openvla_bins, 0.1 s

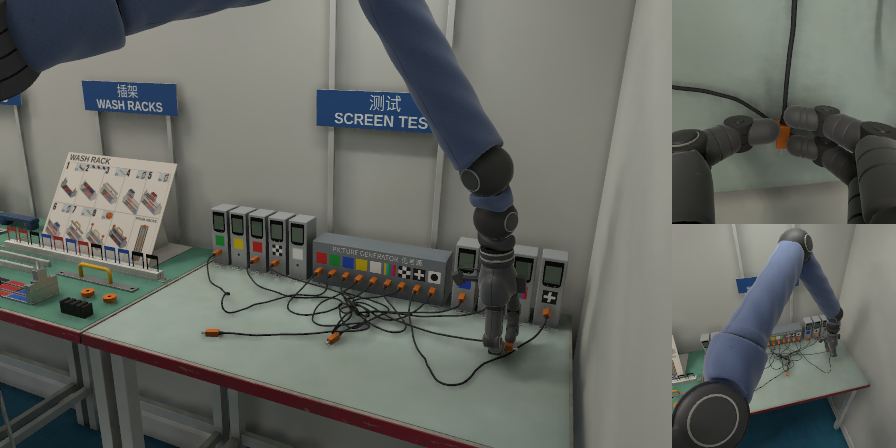R 321 237 1005, 14 94 32, 47 -35 81, 4, tips 0 -15 158, 15 9 160, -15 13 160. Base. Camera 543, 2 -95 -30

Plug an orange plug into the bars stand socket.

130 122 128 126 104 119 0 128 128 128 128 128 128 128 128 128 128 128 128
